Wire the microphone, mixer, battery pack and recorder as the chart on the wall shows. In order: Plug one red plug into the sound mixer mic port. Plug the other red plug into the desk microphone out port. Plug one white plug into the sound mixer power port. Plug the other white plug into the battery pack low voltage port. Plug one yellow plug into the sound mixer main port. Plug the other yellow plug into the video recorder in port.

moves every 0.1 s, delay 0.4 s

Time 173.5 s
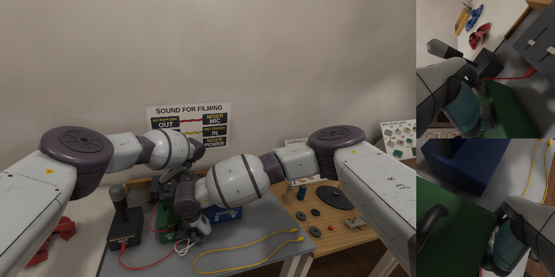C524 R482653361450586497585550516011t524536633i526580635m509554593e587546345 L458632390510593464596500527011t524464633i526419636m509446593e432538323 E486524

R533499503497518493500 L470459478502497500500
R532500505497518493500 L468459477502497500500e459463477
R533502505496518493500 L466463475502497499500e457466473
R534503504496518493500 L463467473502497499500e457470471
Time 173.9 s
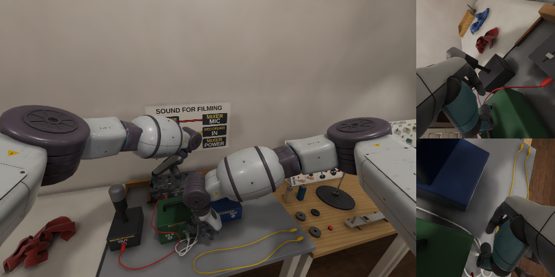C524 R494646360454589503589546502011t524536634i526580635m509554593e595541343 L452616386510594467596500529011t524464633i526420635m509446593e418524319 E486524

R535503503496517493500 L460472471503496499500e454477469
R536502505496517493500e507499496 L457476471503496499500e454480465
R539504505495518493500e517503493 L454483470503497498500e453486464
R540502505495518494500e520504491 L453486471504497498500e453489461
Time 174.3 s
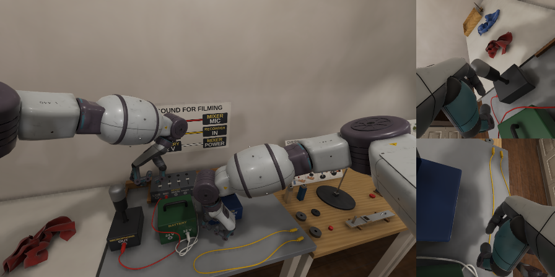C524 R509646362464593509590537476011t524536634i526580635m509554593e601540340 L439599376512595472594498533011t524464633i526420635m509446593e400510307 E486524

R544502505495517494500e521503489 L453488471504496498500e455492458
R546502505495517493500e519501489 L454491470504496498500e458496456
R546502506494517493500e518502490 L453495469504497498500e459499455
R545501506494517493500e517502490 L452497469504497499500e460502452
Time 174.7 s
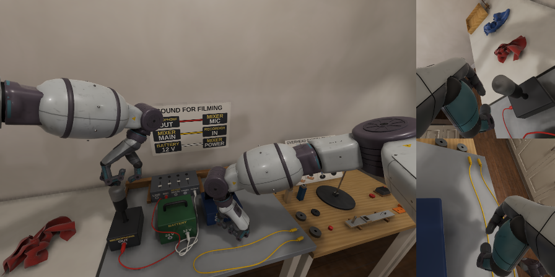C524 R525647364476596511583527451011t524536634i526580635m509554593e609541337 L421590363515596479593494537011t524464633i526420635m509446593e380503291 E486524

R543498507494517493500e516501490 L452495470505497498500e462503450
R541497508494517494500e514501491 L452495470506497498500e464505448
R541496508494518494500e514501491 L453494469506497498500
R540497507494518495500e512501492 L456493469506496499500
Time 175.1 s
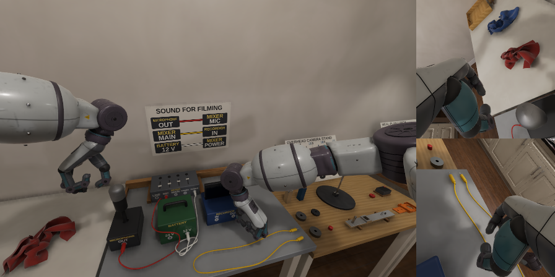C524 R545648366487599508570515430011t524536634i526580635m509554593e617541332 L401587351519597486590488541011t524464633i526420635m509446593e362502272 E486524

R540497508494517495500 L462490471508496499500
R539496509494517496500 L470486474509496500500
R539499508493517496500 L478488477508496500500
R536502508493516497500 L485488483507496500500
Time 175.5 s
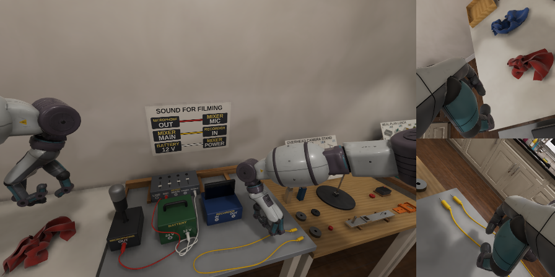C524 R563647369496600502550503414011t524536634i526580635m509554593e624542328 L382585338522597496588481544011t524464633i526420635m509446593e347505248 E486524

R530509507495513497500 L492493491504498500500
R523516505496510498500
R512520503
R504519502
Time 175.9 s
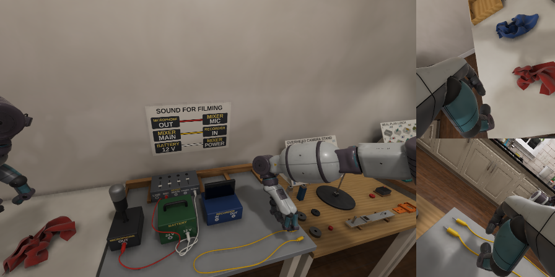C524 R580646372501600492527492404011t524536634i526580635m509554593e628544326 L370580328523597510585475546011t524464633i526420635m509446593e340511230 E486524

R500511501
hold
hold
hold
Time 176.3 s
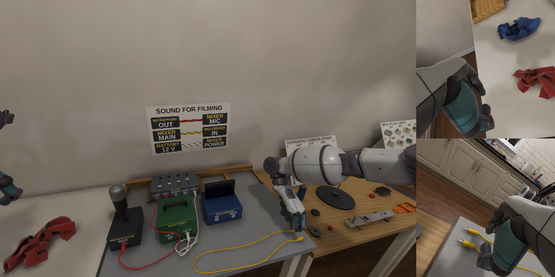C524 R587652373501599487515487402011t524536634i526580635m509554593e627549325 L369578327523597513585474546011t524464633i526420635m509446593e339511228 E486524

hold
hold
hold
R500499501
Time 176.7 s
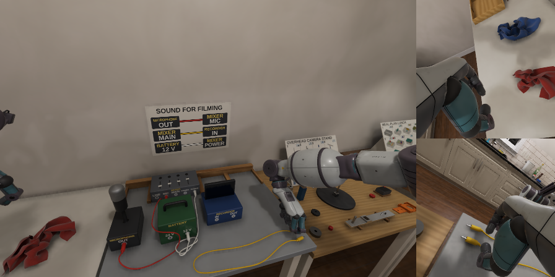C524 R588654374502599487515487402011t524536634i526580635m509554593e627549326 L369579327523597513585474546011t524464633i526420635m509446593e339511228 E486524

hold
hold
hold
R503504500500501500500
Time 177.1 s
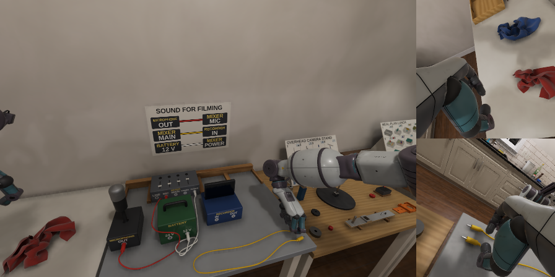C524 R588654373502599487516487402011t524536634i526580635m509554593e627549326 L369579327523597512585474546011t524464633i526420635m509446593e339511228 E486524

R506508500e499500501
R508510500
R508509501500501500500
R505509501
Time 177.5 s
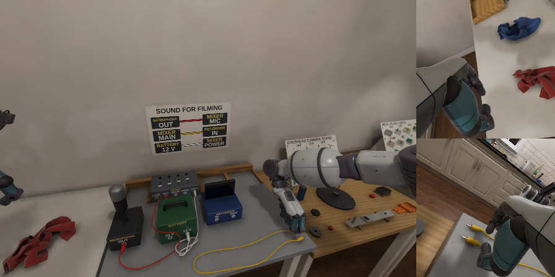C524 R588654374502599487515487402011t524536634i526580635m509554593e627549326 L369579327523597512585474546011t524464633i526420635m509446593e339511228 E486524

R502509500
R500509500
R500508500
R499506500
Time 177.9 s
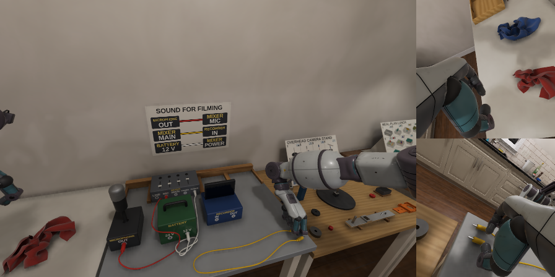C524 R591658374501599487514487402011t524536634i526580635m509554593e626550326 L369578327523597512585474546011t524464633i526420635m509446593e339511228 E486524

R500504500
R500503500
hold
hold
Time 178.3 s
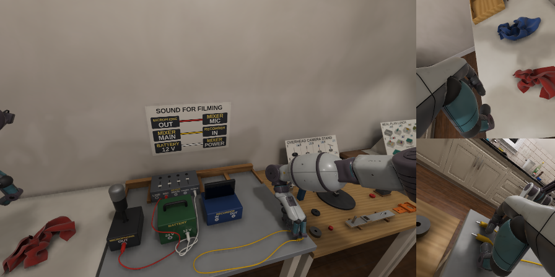C524 R591661374502599487514487402011t524536634i526580635m509554593e625552327 L369578327523597512585474546011t524464633i526420635m509446593e339511228 E486524

hold
R501500500
R501498499
hold
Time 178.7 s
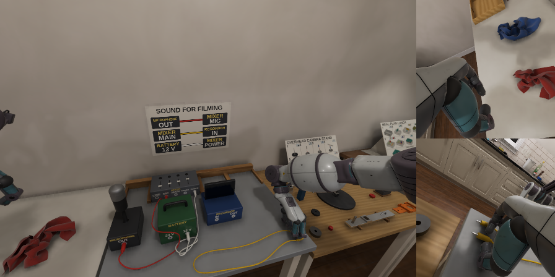C524 R591662374502599487514487402010t524536633i526580635m509554593e625552327 L369578327523597512585474546011t524464633i526420635m509446593e339511228 E486524

R500499500
hold
hold
Rt500504500i500497500
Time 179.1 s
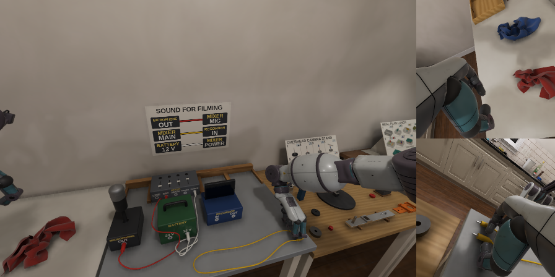C524 R591661374502599487514487402011t524536633i526580635m509554593e626552326 L369578327523597512585474546011t524464633i526420635m509446593e339511228 E486524

Rt500505500i500495500
Rt500505500
Ri501495500
Rt500502500i501495500
Rt500502500i501495500
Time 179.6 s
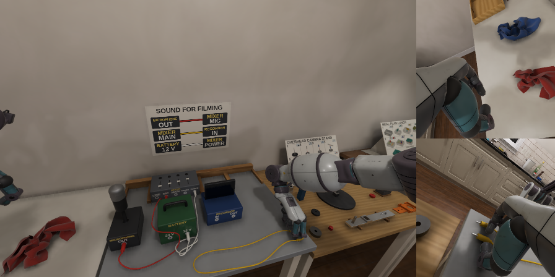C524 R591661374502599487514487402007t524539633i526578635m509554593e626552326 L369578327523597512585474546011t524464633i526420635m509446593e339511228 E486524

Rt500503500i500495500
Rt500504500i500495500
Rt500504500i500498500
Rt500501499i500498499
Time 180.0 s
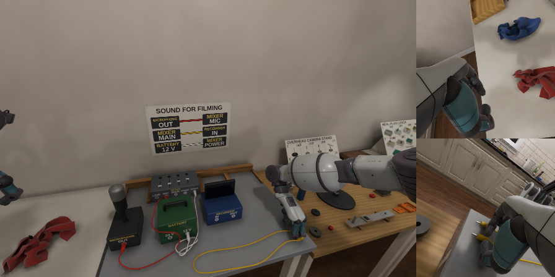C524 R591661374502599487514487402000t524542634i527572635m509554593e626552327 L369578327523597512585474546011t524464633i526420635m509446593e339511228 E486524

Rt501503497i501496497m500500497
Ri501495496m500499496
Rt500504498i501495497
R500501500t500506498i501494498m500500496
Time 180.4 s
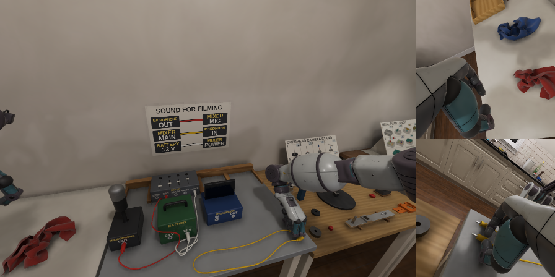C524 R591661374502599487514487402000t524544634i527570636m509554593e626552327 L369578327523597512585474546011t524464633i526420635m509446593e339511228 E486524

Rm500500496
Rm500500496
Ri501494497m500500496
hold
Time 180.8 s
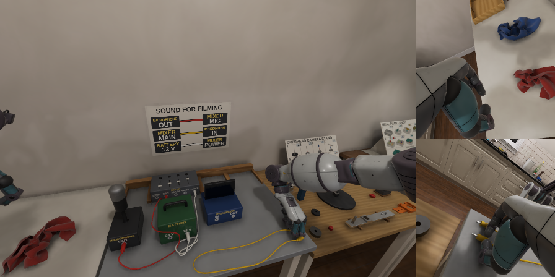C524 R591661374502599487514487402000t524543633i527570636m509554589e626552327 L369578327523597512585474546011t524464633i526420635m509446593e339511228 E486524

Rm500500496
hold
Rm500501497
hold
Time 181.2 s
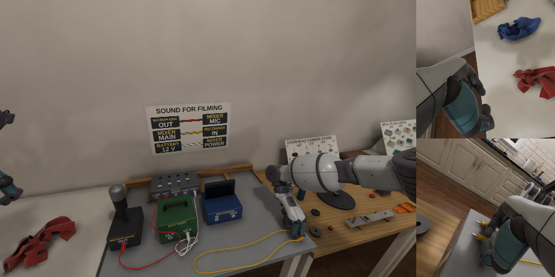C524 R591661374502599487514487402000t524544633i527569636m509554583e626552327 L369578327523597512585474546011t524464633i526420635m509446593e339511228 E486524

hold
R499490500t501509496i502491494
R497479501500499500500t502514493i503486491
R490467502501496500500t502515492i503485490
R481463501502492500500t502516492i503484490
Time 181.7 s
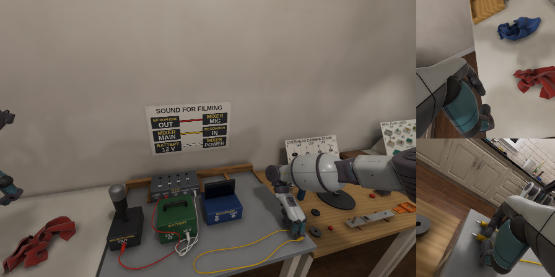C524 R591661374502599487514487402000t524544633i527569636m509555580e626552327 L369578327523597512585474546011t524464633i526420635m509446593e339511228 E486524

R471460502503489501500m500501499e496477503
R464461503504487501500 L499500500
R459464502503484501500
R456470500502482501500
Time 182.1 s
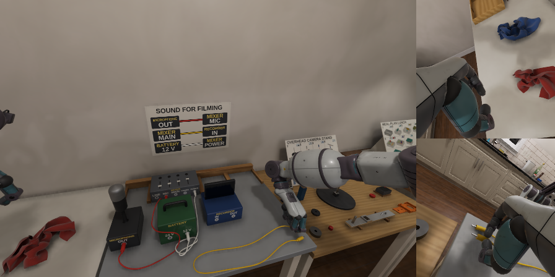C524 R588651374502599488518488402000t525545633i530569636m509555580e627546325 L369578327523597512585474546011t524464633i526420635m509446593e339511228 E486524

R455475499502481501500
R455479498502481501500e478485513
R456483496502481501500e475486514
R456485496501482501500e472488515
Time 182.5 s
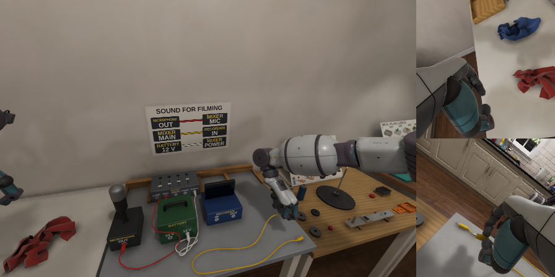C524 R573636375502600494538494408000t525545633i531569636m509556579e623538329 L369579327523597512585474546011t524464633i526420635m509446593e339511228 E486524

R454487495501481502500e472489514
R451489493501481502500
R448489492501482502500t502515493
R447491490501483502500
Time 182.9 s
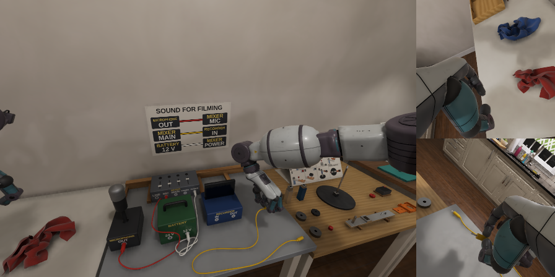C524 R554627374502600498562498422000t525545633i531569636m509556579e612532335 L369578327523597512585474546011t524464633i526420635m509446593e339511228 E486524

R447494488501484502500e461494514
R447494488501484502500e458491513
R446494491500485502500e452481511
R447495496500485502500e452482509
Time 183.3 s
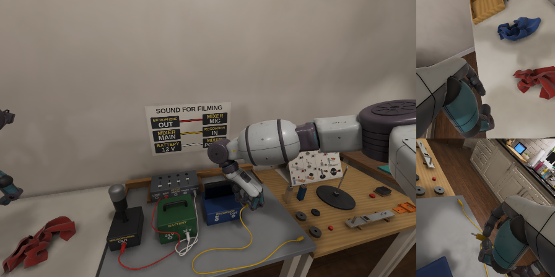C524 R533622371500600500581500441000t525545633i531569636m509556579e598529341 L369578327523597512585474546011t524464633i526420635m509446593e339511228 E486524

R450493509500485502500e455488507
R456493523499485503500e461497506
R467491538498486503500e469499504
R478491548498487502500t503515493
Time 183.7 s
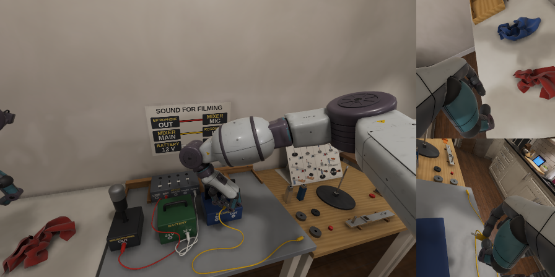C524 R510620367498600500592502462000t525545633i531569636m509556579e578523346 L369578327523597512585474546011t524464633i526420635m509446593e339511228 E486524

R484491553499489502500
R486493554500491503500
R486496554501492504500
R485500553501493504500
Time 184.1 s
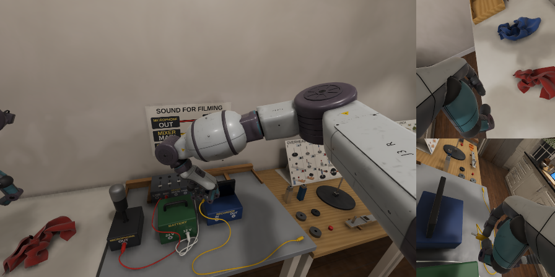C524 R493617378495600497598504482000t525545633i531569636m509556579e564523348 L369578327523597512585474546011t524464633i526420635m509446593e339511228 E486524

R485511550501493503500e470514501
R486523544501493503500
R489539528500493502500
R492549513500494501500e487536501
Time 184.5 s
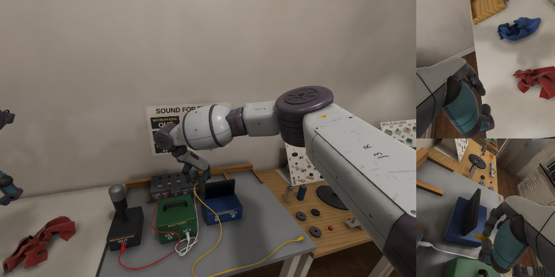C524 R486614401492599494600508495000t525545634i531569636m509556579e553527349 L369578327523597512585474546011t524464633i526420635m509446593e339511228 E486524

R489553501500495504500
R483550495500496508500
R474541490501499512500
R469532488501501515500t504515492
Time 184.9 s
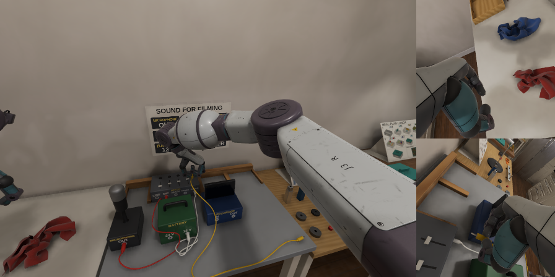C524 R480626415489599491599511505000t525545634i531569636m509556579e541538349 L369579327523597512585474546011t524464633i526420635m509446593e339511228 E486524

R471525489500501515500
R477521492500501514500
R484517495500501511500
R489513496500501508500
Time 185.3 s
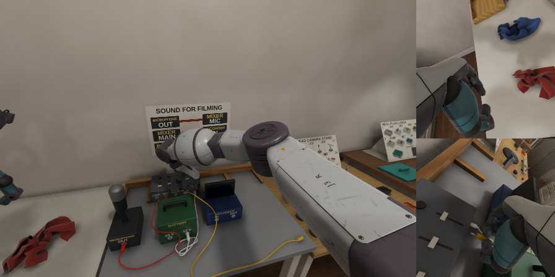C524 R470645413478597490597523509000t525545634i531569636m509556579e540550349 L369578327523597512585474546011t524464633i526420635m509446593e339511228 E486524

R494507498500501505500
hold
hold
hold
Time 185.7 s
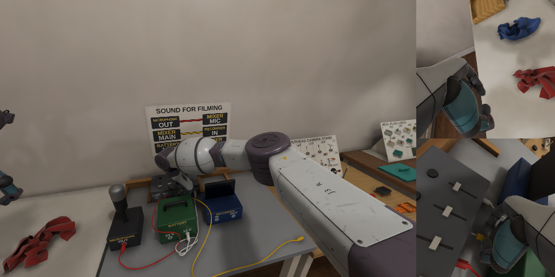C524 R460652410462592489592539508000t526545634i531569636m509556579e542555349 L369578327523597512585474546011t524464633i526420635m509446593e339511228 E486524

R501502501503499500500
R501503502505498501500
R501504502506498501500
R500503503506498501500
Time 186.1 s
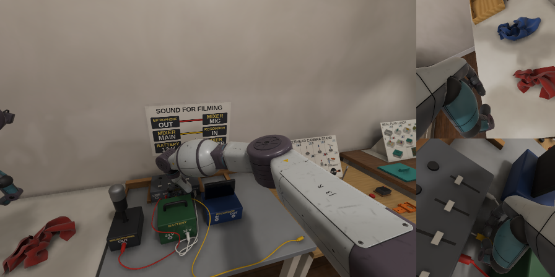C524 R459653409459591490590542508000t526545634i531569636m509556579e543556349 L369578327523597512585474546011t524464633i526420635m509446593e339511228 E486524

R500502503504499501500
R500500503
R499500503
R498500503t504515492i500484489
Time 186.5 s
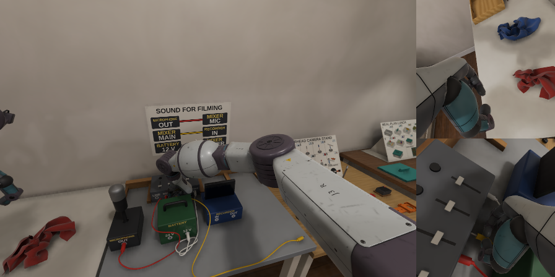C524 R460655410458591495590542513000t526545634i531569636m509556579e546555349 L369578327523597512585474546011t524464633i526420635m509446593e339511228 E486524

R499500503500501500500
R499500503
R499500503
R499501503500501500500i502485490
